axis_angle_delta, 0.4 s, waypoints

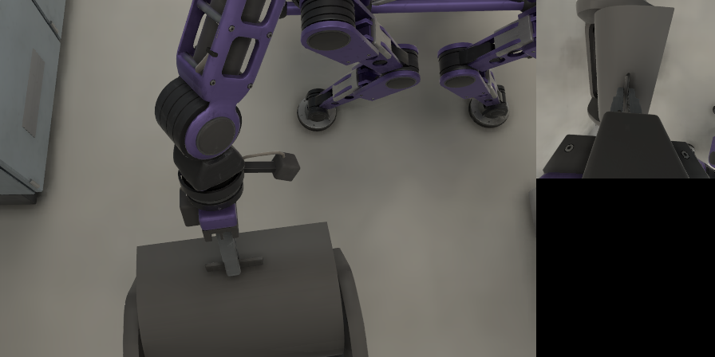R 363 625 528, -6 41 -91, 11 -90 -42, 8. Camera 303 755 1246, 2 -32 -95, -100 1 -2

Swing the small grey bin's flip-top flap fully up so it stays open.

position: -0.1 2.1 3.0; rotation: -0.96 -0.26 0.13 3.5; gripper: 1.3
